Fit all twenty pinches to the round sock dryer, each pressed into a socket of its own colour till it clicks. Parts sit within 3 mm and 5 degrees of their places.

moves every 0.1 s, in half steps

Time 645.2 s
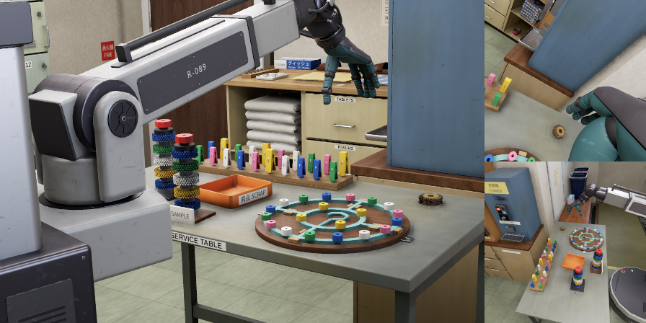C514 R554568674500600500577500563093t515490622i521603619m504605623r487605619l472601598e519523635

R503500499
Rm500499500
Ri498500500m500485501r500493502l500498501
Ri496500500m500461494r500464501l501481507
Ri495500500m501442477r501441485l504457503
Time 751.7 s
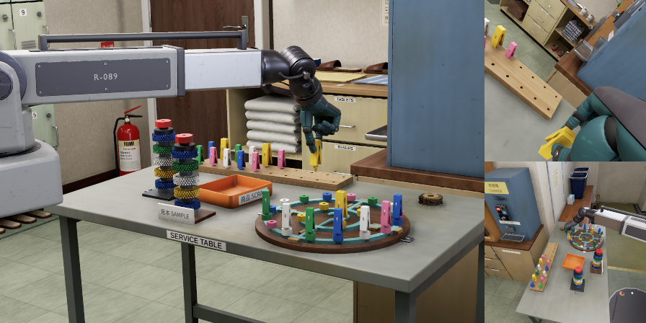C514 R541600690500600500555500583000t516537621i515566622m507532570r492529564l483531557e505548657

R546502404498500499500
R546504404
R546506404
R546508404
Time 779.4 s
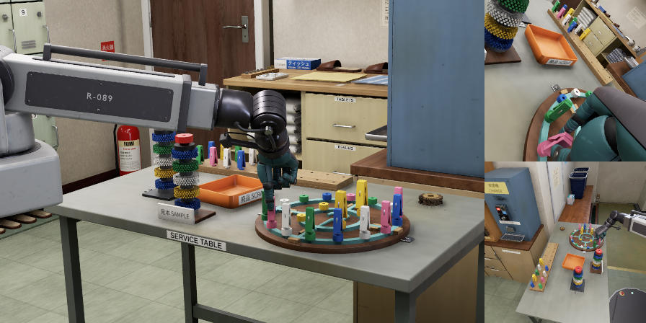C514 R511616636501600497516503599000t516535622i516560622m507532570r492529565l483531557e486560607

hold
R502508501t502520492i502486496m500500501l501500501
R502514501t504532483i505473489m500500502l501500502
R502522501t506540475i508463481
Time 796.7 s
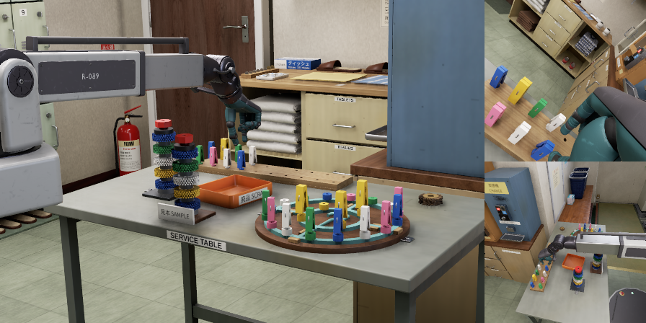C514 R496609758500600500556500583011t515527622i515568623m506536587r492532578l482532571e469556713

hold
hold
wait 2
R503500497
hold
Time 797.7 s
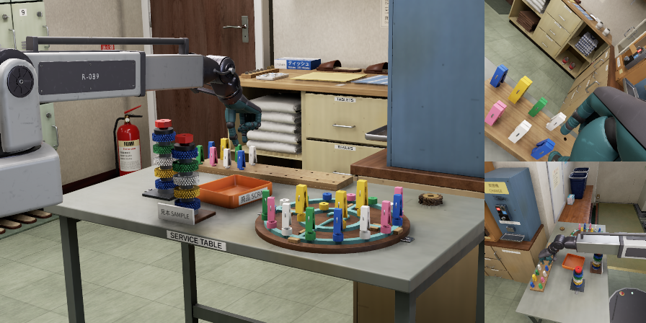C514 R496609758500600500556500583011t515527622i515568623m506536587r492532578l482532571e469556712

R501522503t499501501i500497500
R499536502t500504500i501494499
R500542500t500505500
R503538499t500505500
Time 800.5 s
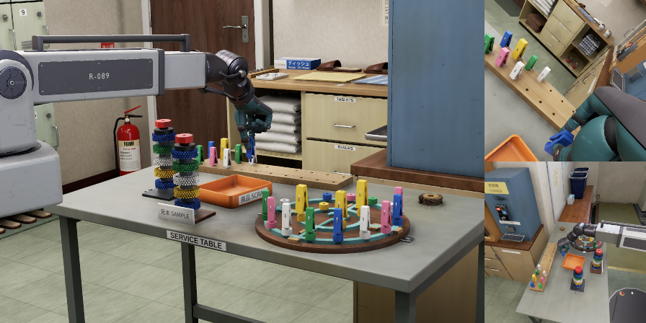C514 R502604719500600499548501588000t515537622i516563622m507532570r492528564l482531556e473551679

R521498392498492499500t503515494l501500501
R521500392498494499500
R521502392497494501500
R521504392497492501500
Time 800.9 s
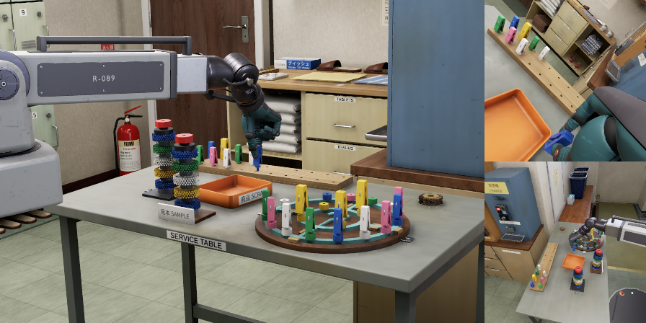C514 R506604696500600499543501590000t516537622i516563622m507532570r492528564l483531556e476551659

R521506392497492501500
R521510394497494501500
R521512394497494501500
R519520402497494501500
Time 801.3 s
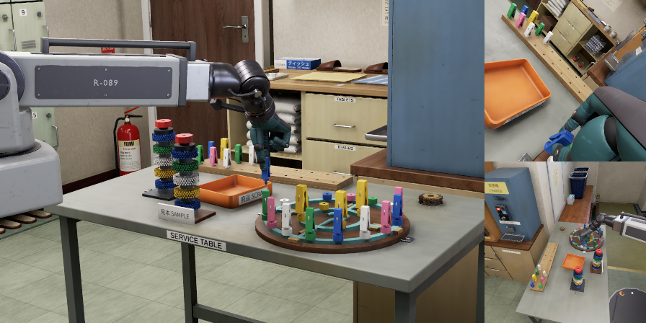C514 R510606672500600498539501592000t516537622i516563622m507532570r492528564l483531556e480552639

R518526414497496501500
R512530444
R506530476
R502522494
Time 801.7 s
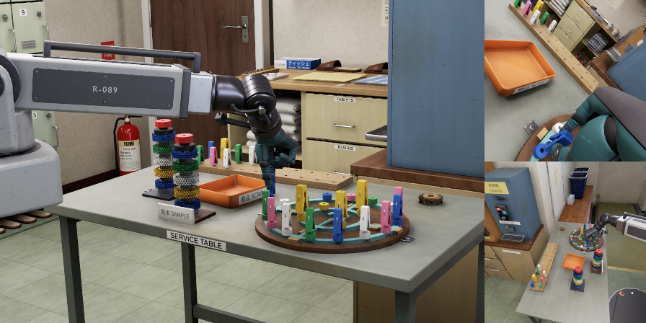C514 R512612662500600498538502593000t516537622i516563622m507532570r492528564l483531556e482557629

hold
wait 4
R501500503
hold
hold
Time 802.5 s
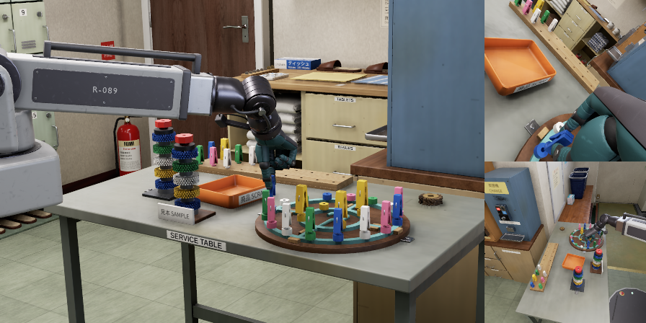C514 R512612662500600497538503593000t516537622i516563622m507532570r492528564l483531556e482557629

R500506500503500499500
R499510497505500498500
R501512498
R503512499
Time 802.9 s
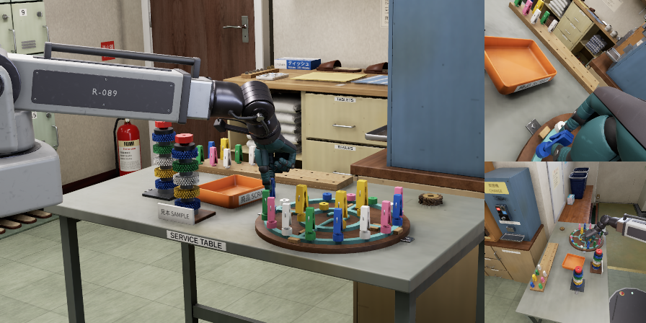C514 R512614662501600500538500593000t516537622i516563622m507532570r492528564l483531556e481559628

R502512501
R502512501
hold
hold
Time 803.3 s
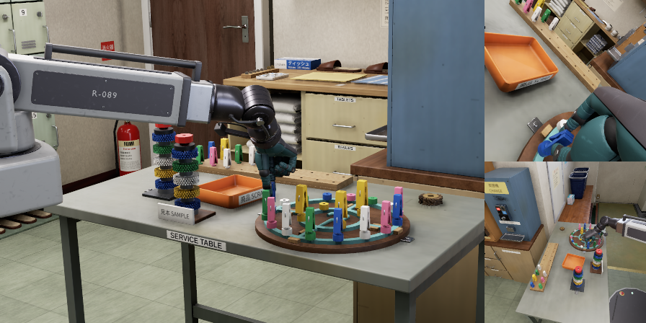C514 R512616662501600500538500593000t516537622i516563622m507532570r492528564l483531556e481561628

hold
R500508500t503525488i504478493m500500502r500501500l501500502
R500514500t505537478i506465484
R502520501t506540475i507460481m500500501
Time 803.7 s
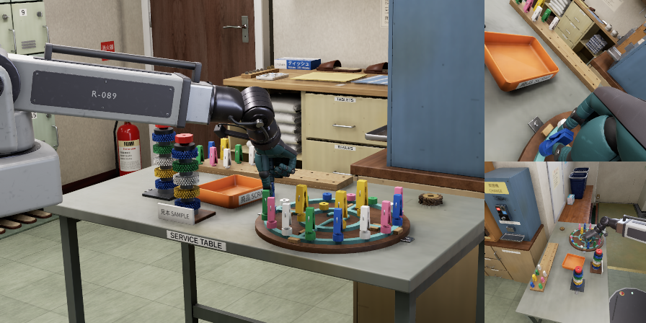C514 R512617662501600500538500593000t514539621i518563623m507532572r492529565l483531557e481562628

R502530501i505459479m500500499l501500501
R504530502r500500498l501500500
R506530502
R506522502
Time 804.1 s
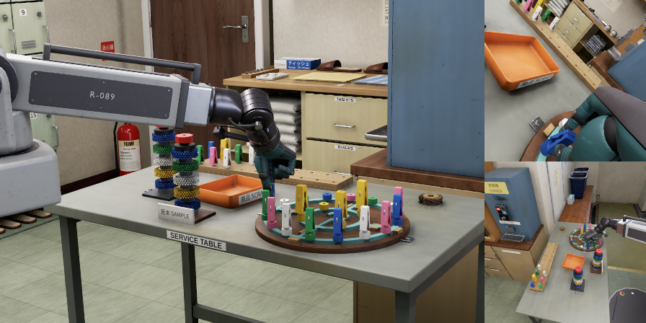C514 R511617662501600501538499593000t513538621i516562622m507532571r492529564l483531557e481563628

R504516502
R504514502
hold
hold
R504506502
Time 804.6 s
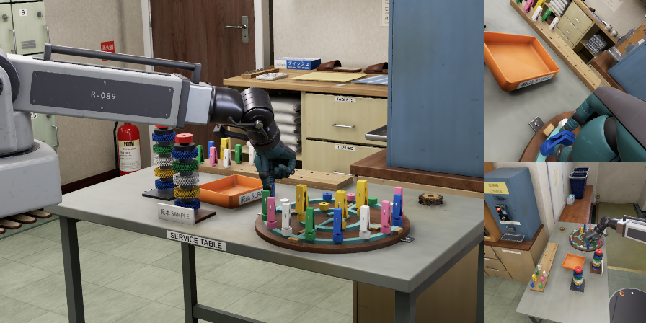C514 R511617662501600500538500593000t513538622i516562622m507532571r492529564l483531557e481562628

R504496502
R504496502
Rt508540474m500500499
hold
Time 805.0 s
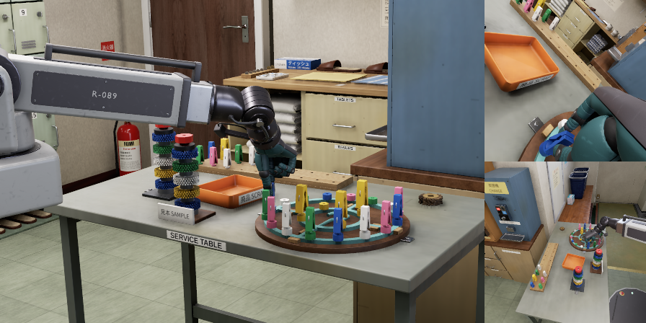C514 R512616662501600500538500593000t513538622i517562622m507532570r492529564l483531557e481561628

hold
R504502502t504523490i503479493r500500499
R504504502t501500500i500499500m500500501r500499500l500499500
Rt500499500i500501500r499500500l499500500
R502500501r500501500l500501500
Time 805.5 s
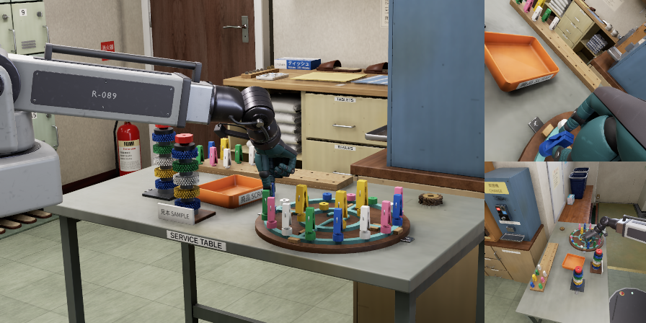C514 R512617662501600500538500593000t513535622i517563622m507532571r492529564l482530556e481561628

R503492499t500500499i500501500r500501500l500501500
R501480503l501500500
R500464515t500496499i499505500m500500501l501500501
R499456534t501492500i499506500m500501508r500499505l501499506
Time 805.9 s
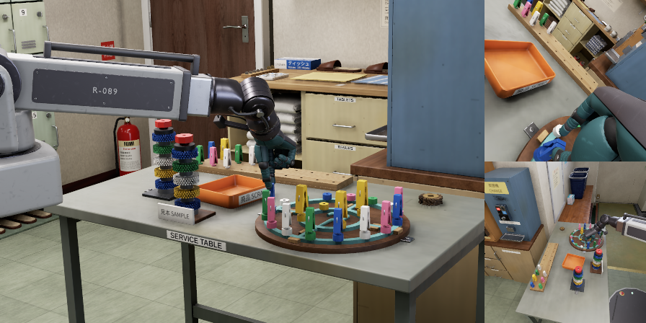C514 R512611664501600500538500593003t513531622i516566623m507532571r492529565l483531557e481558629

R496468566502504501500t502493500i499504500m500500508r499500506l500499508
R494484593502506501500i499501500m499503511r499499507l500500506
R494494604500506500500t501499500i499499500r499502508l500501504
R494496604500506500500t501501500i500498500m499503506l500501503
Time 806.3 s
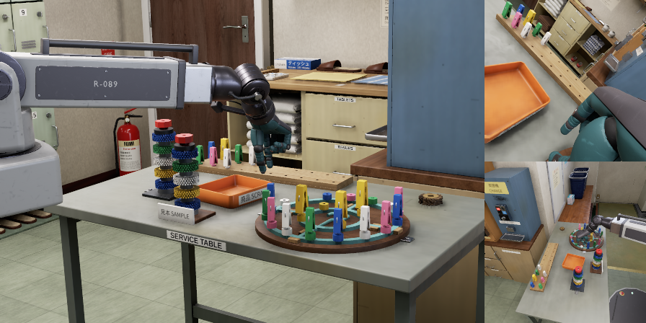C514 R510607684500600499541501591010t515527622i515568623m506535583r491529574l483531564e480554643

R493496605502506501500t500502500i500498500r500502505l499502505
R493498605503506499500m500501503l499501506
R494500604501506498500
R494500604500506500500
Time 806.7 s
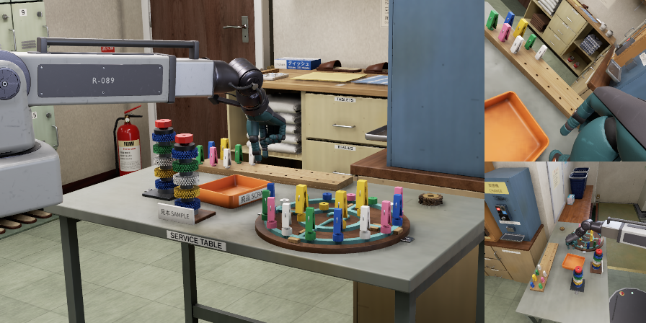C514 R508607706500600499545501589008t515529622i515567623m506536586r492531578l482532570e479554663

R494500604502506501500
R494500604502508501500
R494500604502508501500
R494500604503506499500
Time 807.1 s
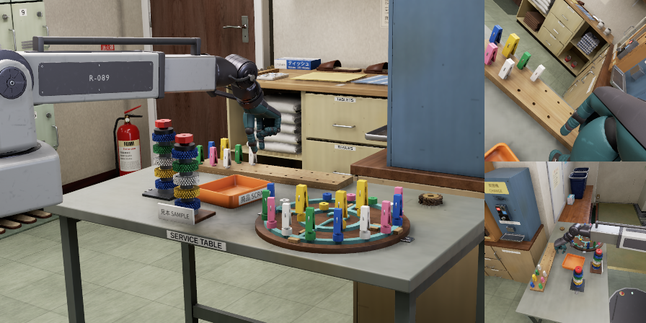C514 R507607729500600500550500586008t515529622i515567623m506536586r492531578l482532570e478554684

R494500604501506498500
R494502604500506500500
R494502604502506501500
R493502601503506499500
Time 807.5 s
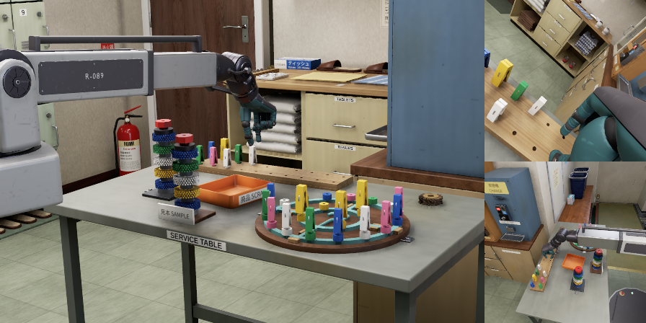C514 R505607752500600499554501584008t515529622i515567623m506536586r492531578l482532570e478554706

R494504593
R494506582502502501500
R497506559
R500506537
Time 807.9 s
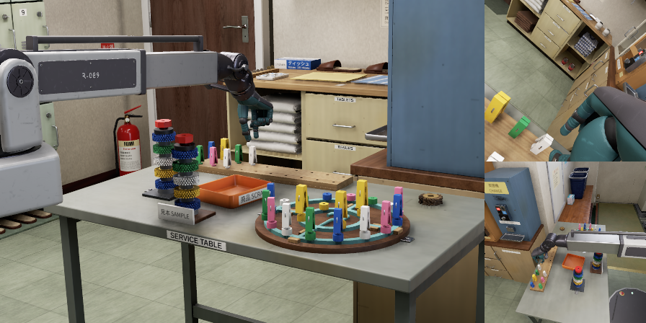C514 R504609768500600500555500583008t515529622i515567623m506536586r492531578l482532570e477555722

R500504515
R501502503
hold
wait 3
R502500496
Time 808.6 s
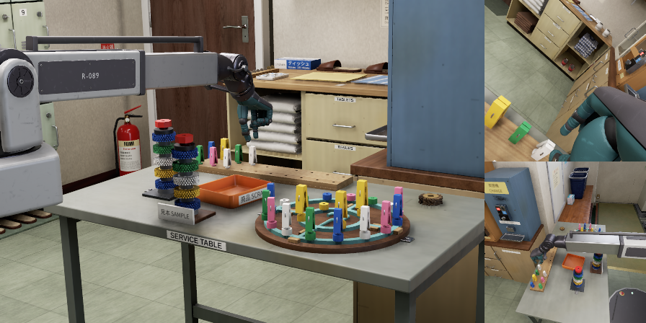C514 R504609770500600500555500583008t515529622i515567623m506536586r492531578l482532570e477556724

hold
hold
hold
R502510501
R501522503t500501500i500498500
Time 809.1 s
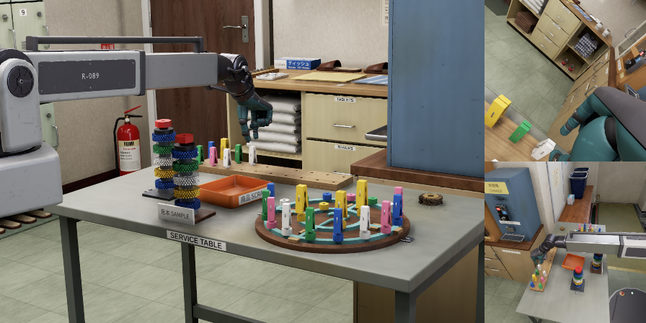C514 R504610769500600500555500583008t515529622i515567623m506536586r492531578l482532570e477557724

R501534503t500504500i501495499
R502542501t500505500i501495499
R500536500
R501524498t500504500i499502500
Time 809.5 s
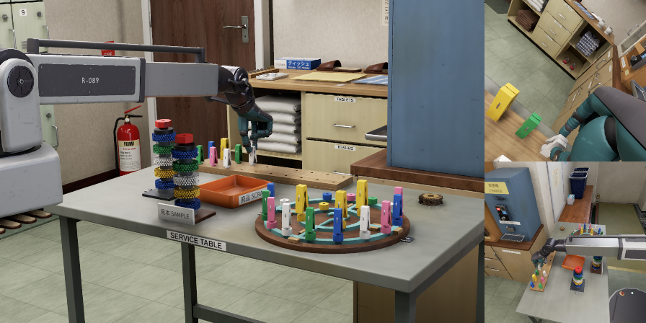C514 R503618770500600500555500583001t515533622i516561622m506536586r492531578l482532570e477564725

R503514499t500504500i499504501
R503508499t500504500i499508501
Rt500500499i500505501
Rt501512495i501489498m500499499r500500498l501500499
